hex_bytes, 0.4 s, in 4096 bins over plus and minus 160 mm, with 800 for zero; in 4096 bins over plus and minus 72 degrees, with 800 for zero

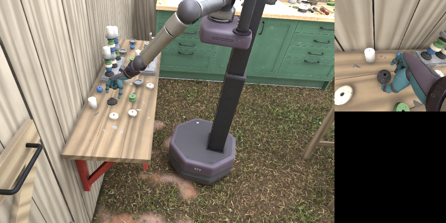R -249 771 1057, -21 91 -34, -85 0 53, 46, tips 15 5 124, 15 88 125, 6 44 74, -10 40 66, -21 39 60. Base. Camera 1625, 4 64 77, 100 -6 0

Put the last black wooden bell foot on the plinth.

7E58018928077FE7F2888800818800800800800800800800800800800800800800800800800
